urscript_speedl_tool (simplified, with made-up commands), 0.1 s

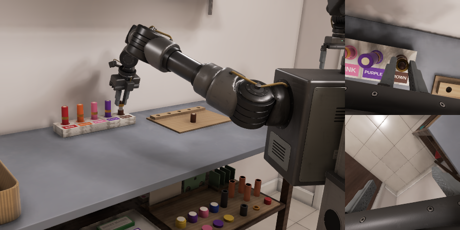R 689 197 1474, 0 100 0, -98 0 -17, 110. L -194 375 1402, -20 94 26, 79 0 61, 23. Base. Camera 460, 1 29 96, 100 -5 0

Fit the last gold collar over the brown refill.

right: speedl(in_tool([0.000, 0.000, 0.000, 0.00, 0.00, 0.00]), a=5)
right: rq_move(0)
left: speedl(in_tool([-0.008, 0.008, 0.040, -0.03, -0.20, -0.01]), a=5)
left: rq_move(255)
set_base([0.000, 0.000, 0.00])
